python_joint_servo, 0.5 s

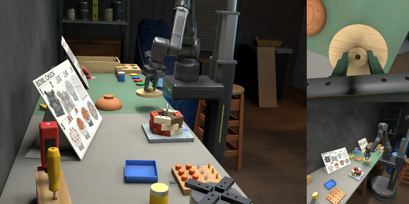R joints -62 38 111 -18 42 -39, 324 260 109, 12 -23 -97, -90 -44 0, 38. Torso joints 475. Base. Camera 659 1884 527, -21 -94 -28, -98 20 5
arm.servo_j([-1.077, 0.655, 1.934, -0.323, 0.733, -0.689])
arm.gripper.move(0.038)
torso.move(0.475)
base.move(0.000, 0.000, 0.000)

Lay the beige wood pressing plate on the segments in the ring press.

arm.servo_j([-1.232, 0.638, 1.653, -0.319, 0.948, -1.106])
arm.gripper.move(0.029)
